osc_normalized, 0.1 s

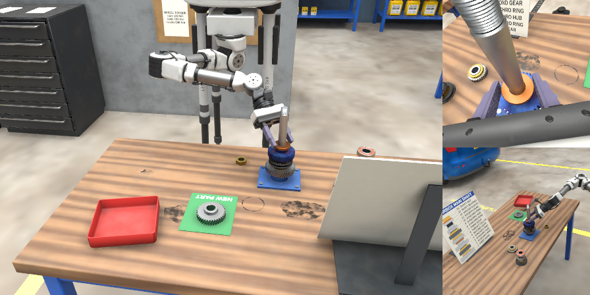R 757 246 147, 67 48 -57, 58 -81 0, 52. Base. Camera 1751 242 726, -84 -16 -52, -18 98 -2

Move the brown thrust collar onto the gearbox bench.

[0.000, 0.000, 0.102, 0.000, 0.000, 0.000, 0.22, 0.000, 0.000, 0.000]
